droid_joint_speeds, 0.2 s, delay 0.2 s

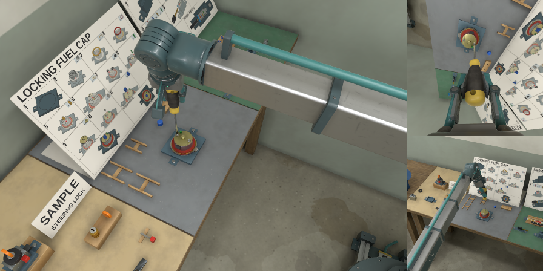R joints 23 94 191 191 -18 -89 74, 810 -406 211, -5 -32 -95, 99 -14 0, 32. Torso joints 703. Base. Camera 748 157 828, -2 -58 -81, -100 2 1

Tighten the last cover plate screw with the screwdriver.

[0.17, 0.00, -0.027, -0.027, 0.69, 0.25, -2.29, 0.79, 0.000, 0.000, 0.000, 0.00]
